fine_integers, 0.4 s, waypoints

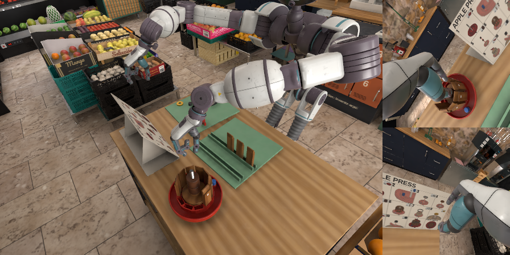R 823 -346 1203, 0 0 -100, 94 -35 0, 43, tips 21 14 154, 21 101 155, 8 54 93. L 853 146 1102, -5 23 -97, -92 37 13, 13, tips 22 -35 153, 23 -81 155, 9 -55 90. Base. Camera 1136 698 1806, -36 -64 -68, -82 56 -10
82301,-34635,120293,25797,17866,11,4281,2095,1449,15354,2136,10097,15492,843,5443,9289,85289,14607,110227,-16776,25297,3339,1266,2170,-3483,15289,2321,-8081,15476,882,-5498,9006,0,0,0

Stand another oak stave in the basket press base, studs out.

82349,-34685,120278,25792,17859,14,4294,2144,1447,15355,2150,10145,15491,844,5443,9299,69400,12363,108401,-19548,20467,3560,1230,2164,-3501,15288,2310,-8040,15473,882,-5498,9206,10,2,0
